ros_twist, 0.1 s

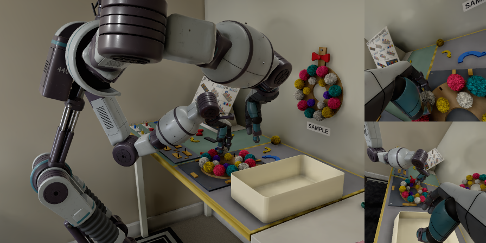R 439 -451 259, 0 0 -100, 50 86 0, 49, tips 21 23 153, 33 93 154, 9 93 154. L 565 -73 58, 0 1 -100, -79 -61 0, 28, tips 21 -34 153, 35 -81 155, 8 -83 154. Base. Camera -213 -1273 620, 42 86 -29, 89 -45 -5

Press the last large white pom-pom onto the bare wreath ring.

right_twist: {linear: {x: 0.000, y: 0.000, z: 0.000}, angular: {x: 0.00, y: 0.00, z: 0.00}}
right_gripper: {position: 0.049}
right_thumb: {thumb_x: 0.000, thumb_y: 0.000, thumb_z: 0.000}
right_index: {index_x: 0.000, index_y: 0.000, index_z: 0.000}
right_middle: {middle_x: 0.000, middle_y: 0.000, middle_z: 0.000}
left_twist: {linear: {x: -0.006, y: -0.003, z: -0.025}, angular: {x: 0.00, y: 0.00, z: 0.00}}
left_gripper: {position: 0.012}
left_thumb: {thumb_x: 0.000, thumb_y: 0.000, thumb_z: 0.000}
left_index: {index_x: 0.000, index_y: 0.000, index_z: 0.000}
left_middle: {middle_x: 0.000, middle_y: 0.000, middle_z: 0.000}
cmd_vel: {linear: {x: 0.000, y: 0.000}, angular: {z: 0.00}}
